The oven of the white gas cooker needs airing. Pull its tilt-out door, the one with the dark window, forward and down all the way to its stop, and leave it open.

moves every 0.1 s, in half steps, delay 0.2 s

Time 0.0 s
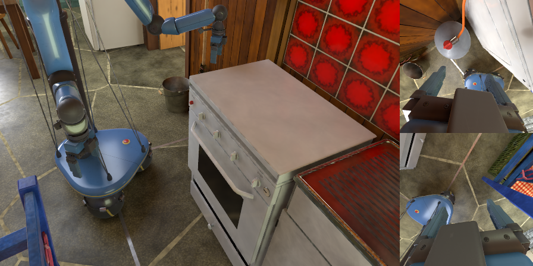C540 R410693426500600500468500405094e375652496 L528679610500600500468500405094e451639614

hold
R500502500 L500502500
R500512500e500512500 L500512500e500512500
R500524500e500526500 L500524500e500526500
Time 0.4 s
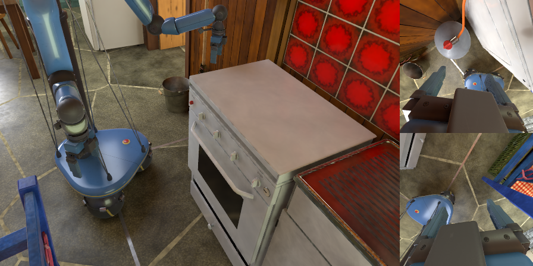C540 R410693426500600500468500405094e375652496 L528679609500600500468500405094e451639614

R500534500e500538500 L500534500e500538500
R500544500e500542500 L500544500e500542500
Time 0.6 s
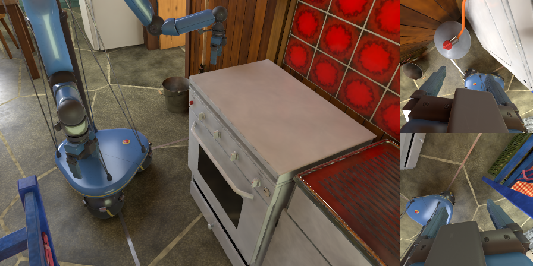C540 R409695426500600500468500405094e375653496 L528681610500600500468500405094e451640614

R500552500e500542502 L500552500e498544500
R500548500e500540502 L500548500e498542500
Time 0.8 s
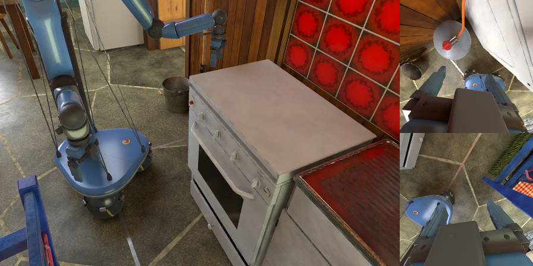C540 R410699426500600500468500405094e375657496 L528685610500600500469500405094e451644614

R500540500e500540500 L500540500e500540500
R500538500e500540500 L500538500e500540500
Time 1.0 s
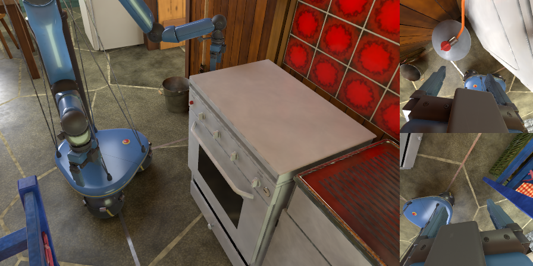C540 R410705426500600500468500405094e375662496 L528691610500600500469500405094e450649614

R500538500e500540500 L500538500e500540500
R500540500e500540500 L500540500e500540500
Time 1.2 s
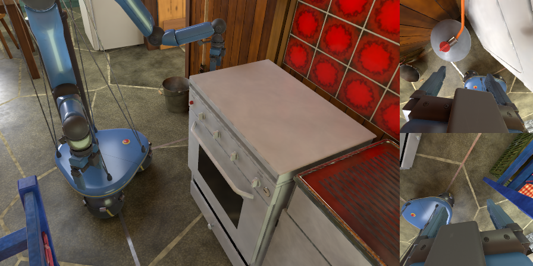C540 R410710426500600500468500405094e375666496 L528696610500600500469500405094e450653614

R500540500e500540500 L500540500e500540500
R500538500e500540500 L498536500e500540500
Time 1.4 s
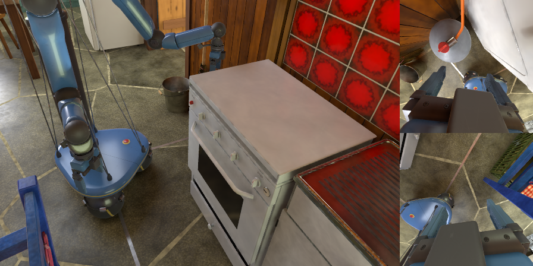C540 R410714426500600500468500405094e375671496 L528700609500600500469500405094e450658614

R500536500e500540500 L498536500e500540500
R500538500e500540500 L500540500e500540500
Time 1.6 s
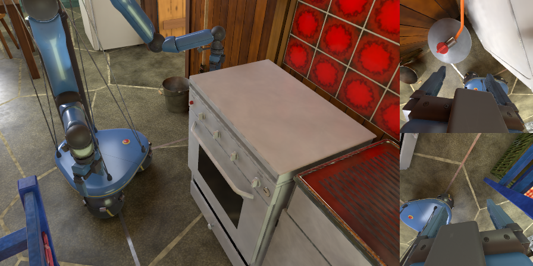C540 R410719426500600500468500405094e375675496 L528705609500600500469500405094e450662614

R500540500e500540500 L500540500e500540500
R500538500e500540500 L500538500e500540500
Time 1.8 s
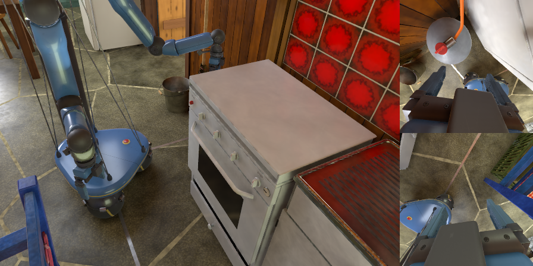C540 R410723426500600500468500405094e375679496 L528709609500600500469500405094e450667614

R500538500e500540500 L500538500e500540500
R498536500e500540500 L500536500e500540500
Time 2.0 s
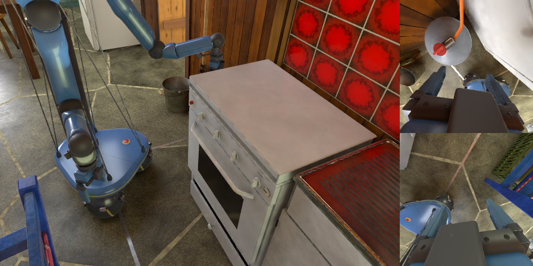C540 R410728426500600500468500405094e375684496 L528714609500600500469500405094e450671614

R498530500e500540498 L500528500e502538500
R500518500e500530498 L500518500e502528500
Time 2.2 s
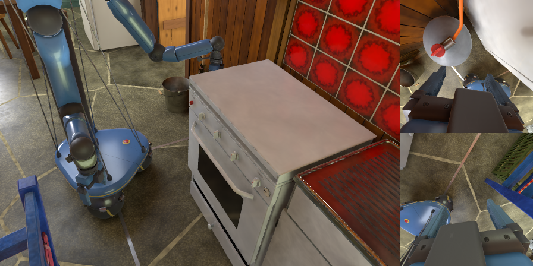C540 R410732426500600500468500405094e375688496 L528718609500600500469500405094e450676614

hold
hold
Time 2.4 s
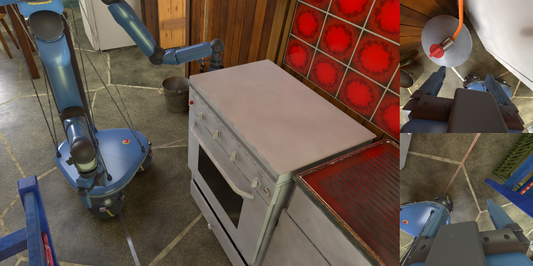C540 R409735426500600500468500405094e375693496 L528721609500600500469500405094e450680614

hold
hold
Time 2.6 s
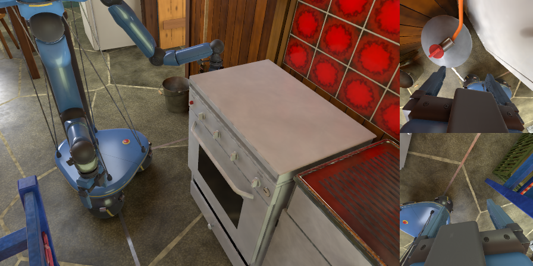C540 R410735425500600500468500405094e375694495 L528721609500600500469500405094e451682614

R502502502500500500466 L498502500
R513502513504504496500 L490504497
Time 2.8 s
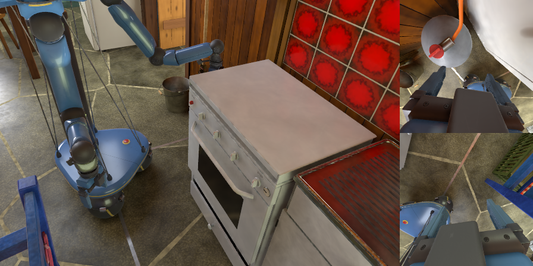C540 R410735426500600500468500405094e375694495 L528721609500600500469500405094e451681614

R528500524511506491500 L481506492500502500500
R543498538515510485500 L465510485500504500500
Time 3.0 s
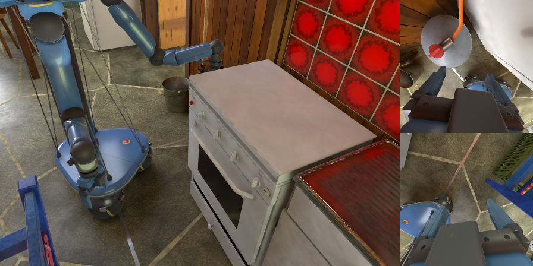C540 R410735426500600501468501405094e375694496 L528721609500600500469500405094e450681614

R556498547518512481500 L451514480500506500500
R566498555520514478500 L438518477500508500500
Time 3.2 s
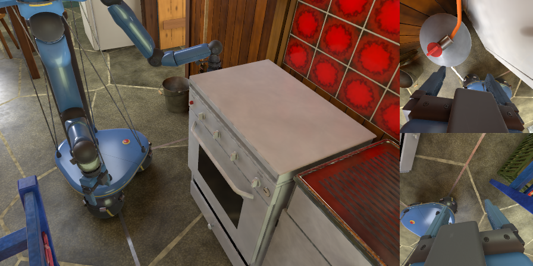C540 R414735429505600505465506406077e376694496 L525722608500600500468500405094e449683614

R573496562524516476500 L428520474500508500500
R579496565524516474500 L420522473500510500500
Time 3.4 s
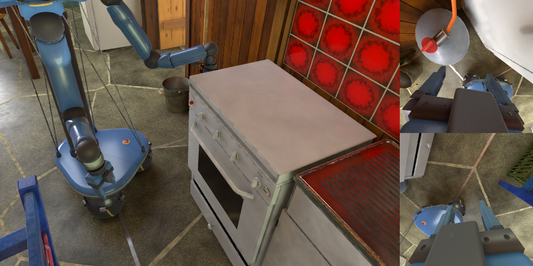C540 R421735435513599512461516409060e376694496 L519724606500600500465500406094e444685613

R581496567524516474500 L414524475500510500500
R581494567524516474500 L411526479500510502500
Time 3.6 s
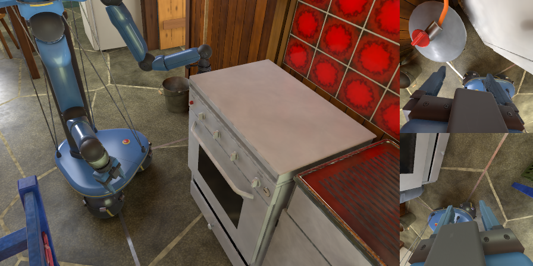C540 R429734442523595519458527414060e376695497 L511726603501600500462500407094e436689613

R583494565524516474500 L413526481500510502500
R585494563524516474500 L419524485500508500500
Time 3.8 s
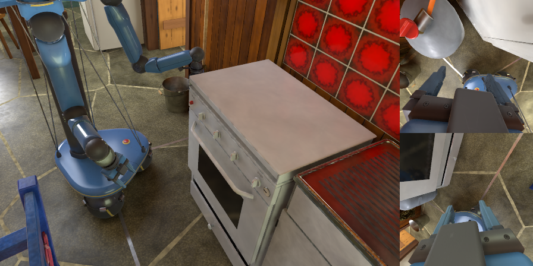C540 R438734449533591526456539419060e376695499 L501729600501600500458501409094e427692613

R583494563524516474500 L425522490500508500500
R583494563526516474500 L432518493500508502500
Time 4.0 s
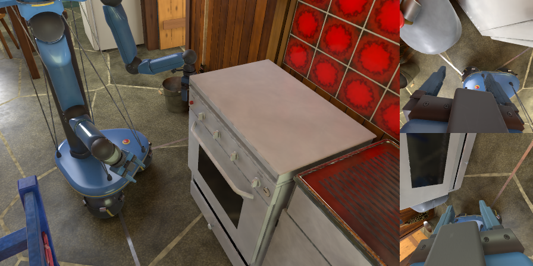C540 R448733456543585532455550426060e376695501 L491732598500600500455501411094e418695613

R584492559524518474500 L444516495498506502500
R582492557524518474500 L462512497498504500500
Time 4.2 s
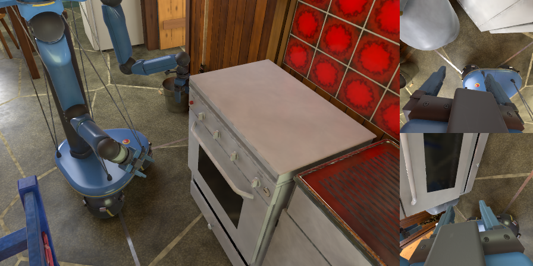C540 R457733463552577536456561434060e376696503 L483734597500600501452501412094e410696615

R580492555524516474500 L476508498500504500500
R580494553524516474500 L488504499
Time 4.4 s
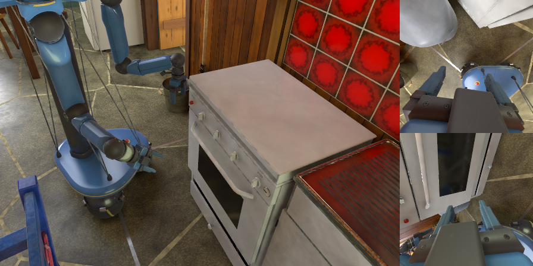C540 R466732470562568539458571443060e375696505 L478736597500600500450500413094e404697616

R578494548524518474500
R575492546524518474500
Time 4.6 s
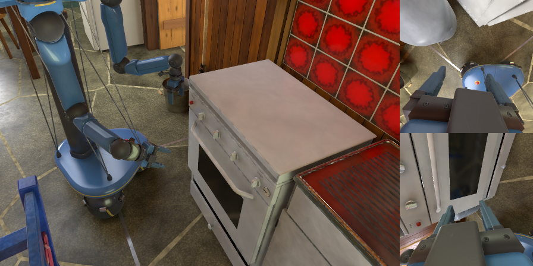C540 R475731476570558542463580452060e375696506 L476736596500600500449500414094e401697617

R573492542524516474500
R571492538522516474500
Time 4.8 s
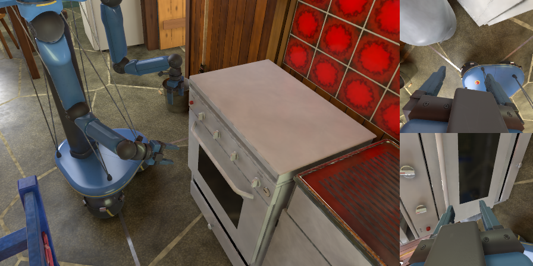C540 R483730481578547542468587463060e376696507 L476736596500600500449500414094e401697617

R568492534522518474500
R564494529524518476500
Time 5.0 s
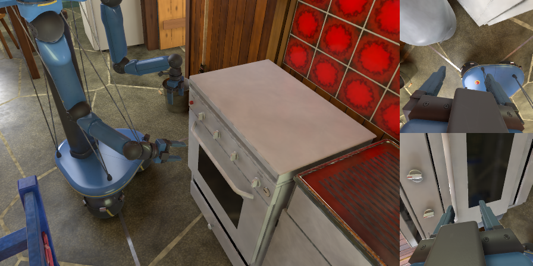C540 R491729486584535541474593473060e377696507 L476736596500600500449500414094e401697617

R560494525524516476500
R555496518518514477500
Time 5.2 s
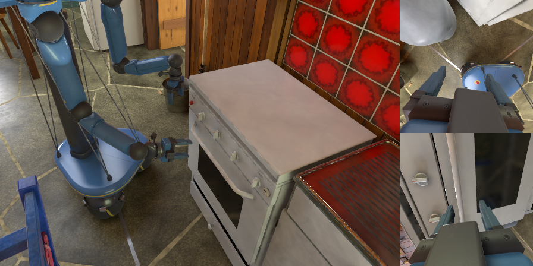C540 R499729490590523538482597483060e379696507 L476736596500600500449500414094e401697617

R551500514513512483500
R549500514509508493500
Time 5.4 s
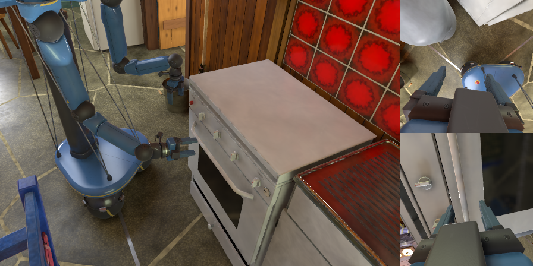C540 R505728493593512534490599492060e382695506 L476736596500600500449500414094e401697617

R545500514
R535502511
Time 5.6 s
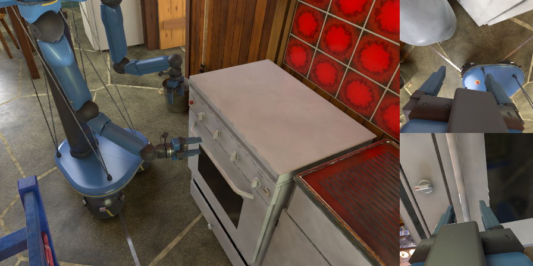C540 R511728494595506531495600497060e387694506 L476736596500600500449500414094e401697617

R523502508
R512500503
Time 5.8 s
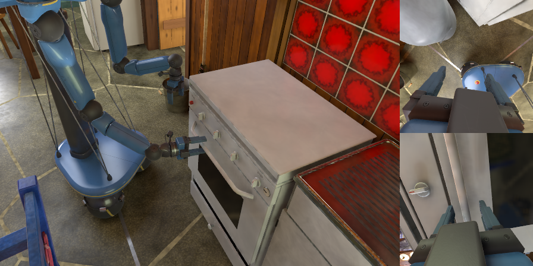C540 R516728495595505530495600498060e391693505 L476736596500600500449500414094e401697617

hold
hold
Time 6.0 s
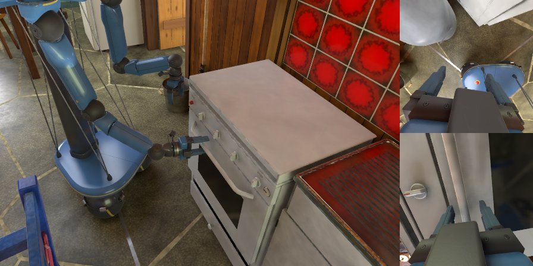C540 R518728496595505530495600498060e394692504 L476736596500600500449500414094e401697617

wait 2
L500504500
Re496510502 L500508500e500510500
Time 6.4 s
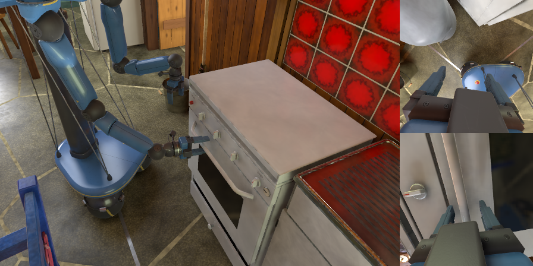C540 R518728496595506530495600498060e394692504 L476736596500600500449500414094e401697617

L500510500e500514500
R500498500e492520503 L500512500e502516500
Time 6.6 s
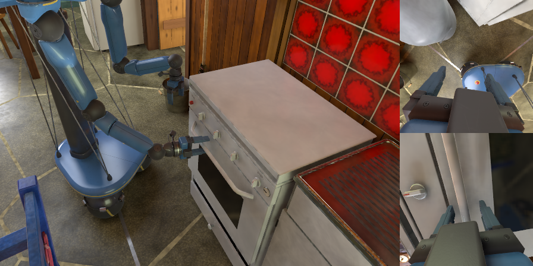C540 R518728496595506530495600498060e394692504 L476737596500600500449500414094e401697617

Re492520503 L500514500e500516500
Re492522503 L498518500e500520500
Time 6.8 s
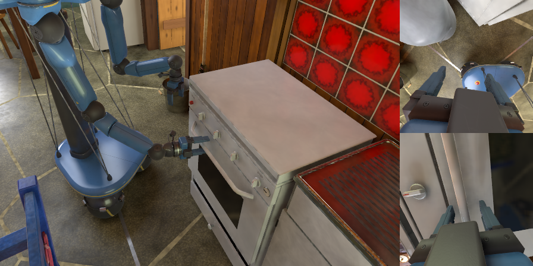C540 R518728496595506530495600498060e393694504 L476738596500600500449500414094e401698617

Re492524503 L500520500e500522500
Re492528503 L500524500e500524500
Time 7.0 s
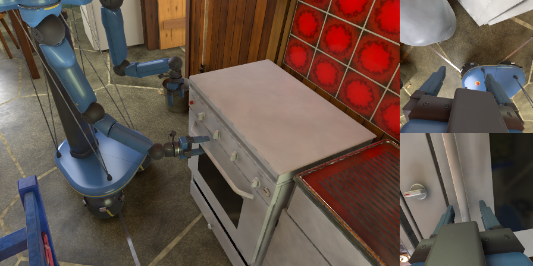C540 R518728496595506530495600498060e393696505 L476740596500600500449500414094e401700617

Re492530503 L500526500e500528500
Re492534503 L500528500e500530500
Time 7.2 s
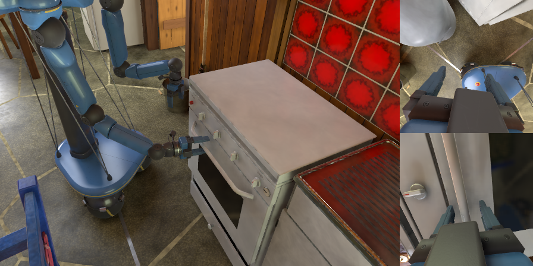C540 R518728496595506530495600498060e392698505 L476743596500600500449500414094e401703617

Re492536503 L500530500e500532500
Re492538503 L500532500e500534500
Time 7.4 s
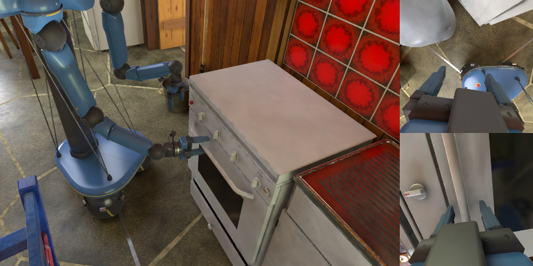C540 R518728496595506530495600498060e391702506 L476746596500600500449500414094e401706617

Re492538503 L500534500e500536500
Re494540504 L500538500e500538500
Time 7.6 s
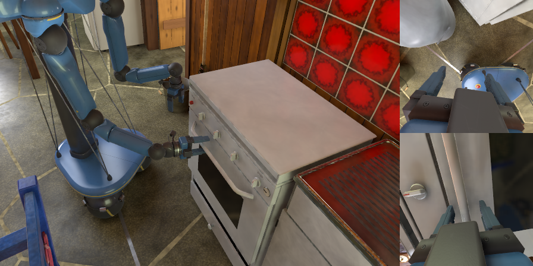C540 R518728496595506530495600498060e390706506 L476750596500600500449500414094e401709617

R500496500500500498500e494542502 L500540500e500540500
Re496542502 L500540500e500540500
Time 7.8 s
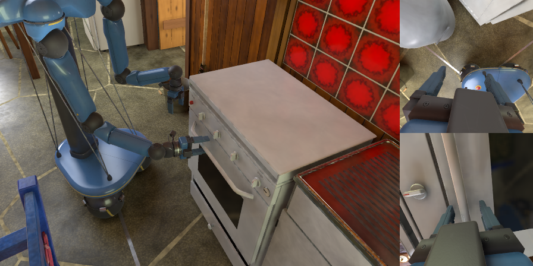C540 R518728496595506530495600498060e389710506 L476754596500600500449500414094e401713617

Re496542502 L500540500e500540500
Re498542502 L500542500e500540500
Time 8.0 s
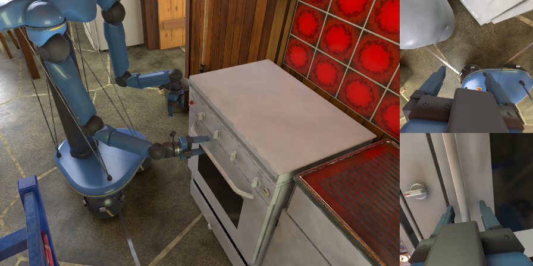C540 R518728496595505530495600498060e388714507 L476758596500600500449500414094e401718617

Re498542500 L498544500e498540500
Re500540500 L498544500e498540500
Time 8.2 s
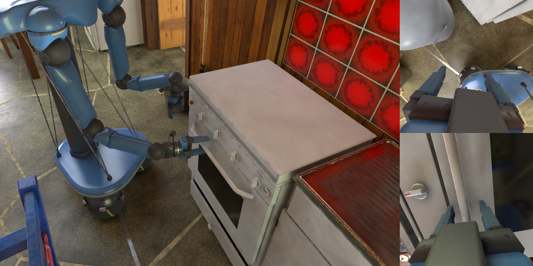C540 R518728496595505530495600498060e388719507 L476763596500600500449500414094e401722617

Re500540500 L500544500e500540500
Re502540498 L500544500e500540500
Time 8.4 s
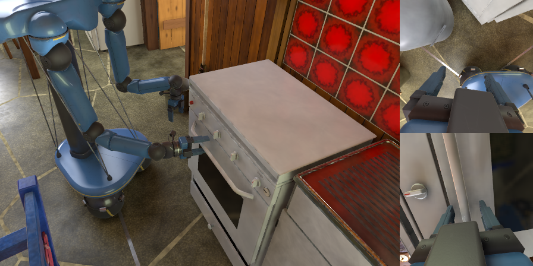C540 R518728496595505530495600498060e387724507 L475768596500600500449500414094e401727617

Re504540498 L500542500e500540500
Re504540498 L500542500e500540500
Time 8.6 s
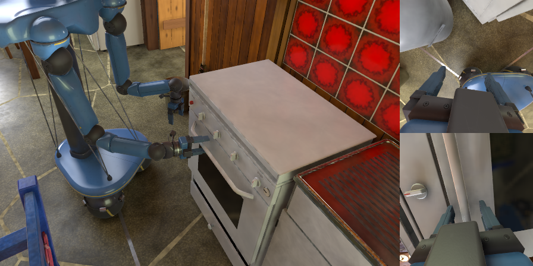C540 R518728496595505530495600498060e387728507 L475773596500600500449500414094e400731617

Re504538498 L500538500e500540500
Re506538498 L500538500e500540500
